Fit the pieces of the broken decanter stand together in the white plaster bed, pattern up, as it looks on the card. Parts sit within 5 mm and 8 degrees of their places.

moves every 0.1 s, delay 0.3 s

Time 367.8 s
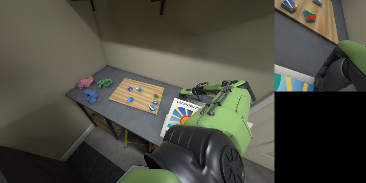C546 R599663379506599509422499562000t514542624i517551625m506544568r490540560e596570304 E460545

R494475488496498503500m500501498
R494481487m500501498r500501499
Rm500501499r500501499
hold
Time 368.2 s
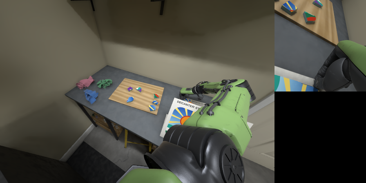C546 R598660379505600506421500561000t514541624i517551625m506544564r490542557e595568306 E460545

hold
R494489486
R494484486e499492501
R494476487e499484501
R493468486e499477502
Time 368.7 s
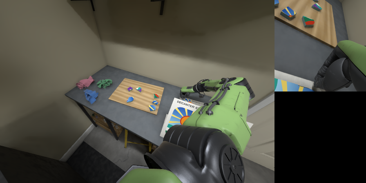C546 R598658379503600504420500560000t514541624i517551625m506545563r490543556e594568306 E460545

R493462485e498475503
R493462485e498474503
R494463485501500499500e499474502
R493465485e499475502
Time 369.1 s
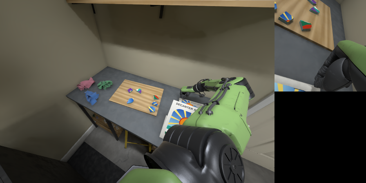C546 R598657379503600504420500560000t514541624i517551625m506545563r490543556e594569307 E460545

R493466485e499475501
R492469484e500476501
R493474484e501478499
R493482484e500487500
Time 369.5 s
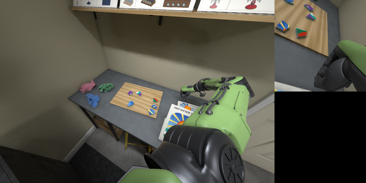C546 R598656380502600503419500559000t514541624i517551625m506545563r490543556e594568307 E460545

hold
hold
hold
hold
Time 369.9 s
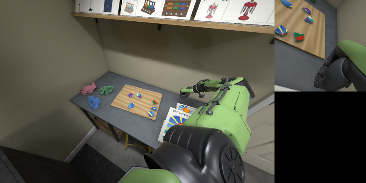C546 R598658379503600504420500560000t514541624i517551625m506545563r490543556e594568306 E460545

R495494489503505500500t502511496i502488496
R496499494506511501500t502503498i501497499m500499502r500499502
R496504500509518502500t501485501i499516502m500499506r500498506
R496506506512522503500t500472500i498529500m500499510r500497507
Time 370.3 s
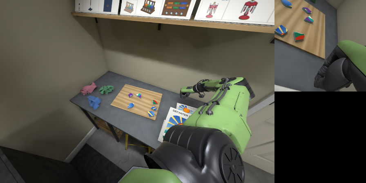C546 R598658379503600504420500560000t514541624i517551625m506545563r490543556e594568306 E460545

R494504511513525503500t500472500i498529500m500501507r500498507
R493501514513527503500i499520498m500500506r500500505
R492496516513528504500i500508499
R492493516513528504500t500497500
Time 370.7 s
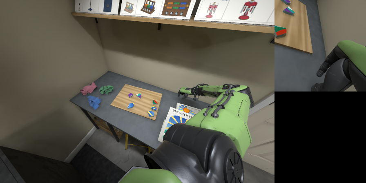C546 R598664386502599516438488578018t515523625i515570627m506544570r490540562e596573302 E460545

R493489516512528505500i500501500r500500501
R493486514511528505500
R494484511510528506500
R494484508509529507500
